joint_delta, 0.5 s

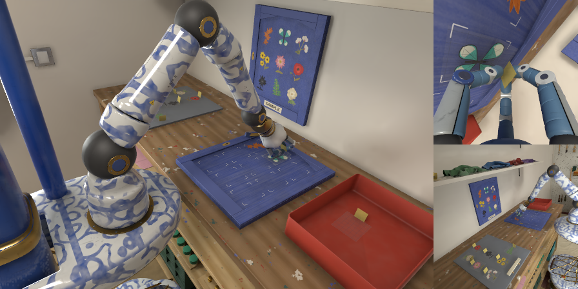R joints -2 37 -2 113 -5 -14 6, 658 -1 47, 69 0 -72, 72 0 69, 9, tips 0 -13 145, 10 7 145, -11 7 145. Torso joints 494. Base. Camera -58 -546 593, 51 68 -53, 81 -58 3

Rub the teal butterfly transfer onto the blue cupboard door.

R518494513499486512501508t500489501i509504500m492504500 B500500500
